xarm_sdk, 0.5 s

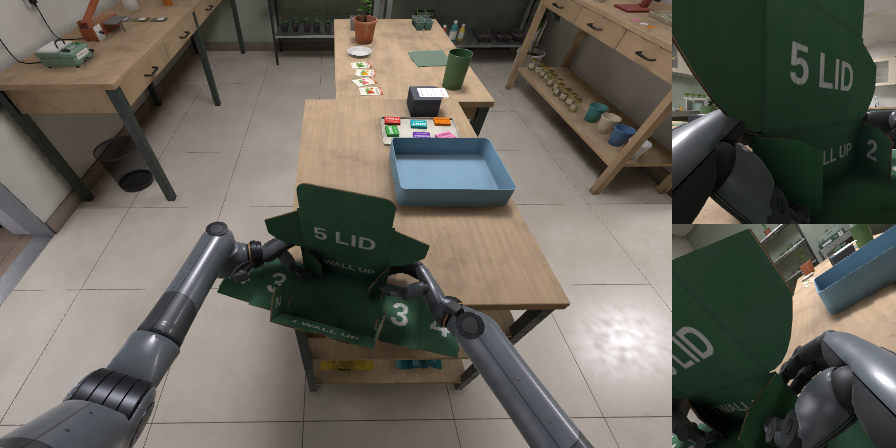R 497 -110 832, 24 92 -30, 97 -25 2, 34, tips 17 25 122, 26 74 124, 6 78 124, -16 82 121. L 560 43 812, -15 -80 -58, -66 52 -54, 54, tips 18 -12 120, 27 -83 125, 6 -83 125, -16 -83 121. Base. Head 0 49. Camera 124 0 1438, 66 0 -75, 0 -100 0
right.set_servo_cartesian([497.3, -110.5, 831.7, 175.5, -72.4, 80.1])
right.set_gripper_position(301)
right.move_thumb(16.7, 25.1, 122.3)
right.move_index(26.0, 73.5, 124.0)
right.move_middle(5.6, 77.7, 124.1)
right.move_ring(-15.7, 81.7, 121.2)
left.set_servo_cartesian([559.6, 43.4, 812.2, -136.6, -37.7, -158.0])
left.set_gripper_position(480)
left.move_thumb(18.4, -12.3, 120.2)
left.move_index(26.8, -83.0, 125.0)
left.move_middle(5.6, -83.0, 124.6)
left.move_ring(-15.8, -83.4, 121.1)
base.move(0.0, 0.0, 0.0)
head.move(0.0, 48.7)

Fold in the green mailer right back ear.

right.set_servo_cartesian([505.4, -95.4, 833.1, 180.0, -74.8, 76.4])
right.set_gripper_position(337)
right.move_thumb(17.4, 22.6, 123.1)
right.move_index(26.3, 74.6, 124.5)
right.move_middle(5.6, 77.7, 124.7)
right.move_ring(-15.5, 74.3, 121.2)
left.set_servo_cartesian([559.8, 43.2, 799.0, -135.7, -36.3, -158.1])
left.set_gripper_position(580)
left.move_thumb(1.0, -0.8, 118.2)
left.move_index(26.9, -82.8, 124.9)
left.move_middle(5.6, -82.8, 124.6)
left.move_ring(-15.9, -83.7, 120.9)
